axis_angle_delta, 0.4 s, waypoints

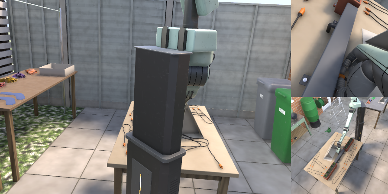R 489 579 25, -30 -13 -95, 75 58 -31, 0, tips 19 43 127, 24 69 131, 8 54 76, -13 51 67. Base. Camera -732 -655 803, 62 73 -30, 77 -63 5

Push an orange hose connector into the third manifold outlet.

position: 0.6 -0.3 0.1; rotation: -0.56 -0.49 0.67 0.5; gripper: 0.2; thumb: 0.0 -0.2 -0.1; index: 0.0 0.1 0.0; middle: 0.0 -0.1 0.1; ring: 0.0 0.0 0.0
base: 0.0 0.0 0.1
